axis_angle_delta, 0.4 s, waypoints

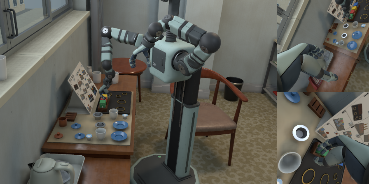R 311 -360 779, -32 11 -94, 63 -72 -30, 17, tips 13 24 105, 20 53 106, 5 53 105, -8 34 55. L 334 158 1200, -12 13 -98, -64 75 18, 70, tips 13 2 105, 17 -81 105, 3 -81 105, -11 -81 102. Base. Camera 1013 1326 1678, -45 -79 -42, -88 48 4

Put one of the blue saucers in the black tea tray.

right position: 1.4 6.9 -2.3; rotation: 0.68 0.24 -0.70 18.2; gripper: 1.3; thumb: 0.0 0.4 -0.1; index: 0.0 -0.3 -0.1; middle: 0.0 -0.2 -0.1; ring: 0.0 0.1 0.0
left position: -0.1 0.0 0.0; gripper: 7.1; thumb: 0.0 0.1 0.0; index: 0.0 0.0 0.0; middle: 0.0 0.0 0.0; ring: 0.0 0.0 0.0
base: 0.0 0.0 0.0
